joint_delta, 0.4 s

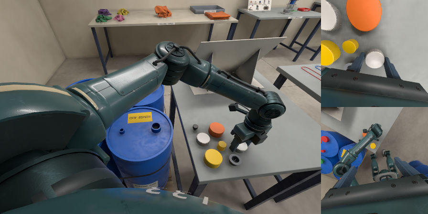R joints 151 -11 -131 50 -15 103 -135, 414 46 478, 0 0 -100, 0 -100 0, 110. L joints 88 8 -111 70 96 -70 121, 508 11 16, 0 0 -100, 86 -51 0, 55. Torso joints 417. Base. Head 40 44. Camera 92 53 499, 55 46 -69, 64 -77 0

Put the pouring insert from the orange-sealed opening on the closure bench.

L504503502506501497502506 B500500500
